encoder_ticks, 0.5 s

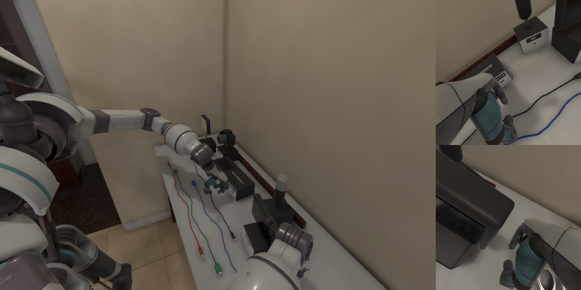R joints 54 50 -48 90 54 -79 35, 699 -354 57, -34 6 -94, 94 -8 -34, 16, tips 24 32 134, 26 84 135, 8 54 93. L joints 75 43 -85 110 50 -79 73, 603 104 61, -29 -1 -96, -96 -6 29, 17, tips 24 -32 134, 25 -84 135, 9 -55 93. Torso joints 557. Base. Camera 362 -608 805, 30 81 -51, 94 -35 -1
2661,2617,1506,3071,2668,1152,2441,16,24,32,134,26,84,135,8,54,93,2901,2540,1082,3304,2612,1148,2883,17,24,-32,134,25,-84,135,9,-55,93,557,0,0,2048

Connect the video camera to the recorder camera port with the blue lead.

2557,2735,1418,3359,2309,1157,2556,16,24,32,134,26,84,135,8,54,94,2925,2589,939,3423,2353,954,2882,17,24,-33,134,25,-84,135,9,-55,93,557,0,0,2048
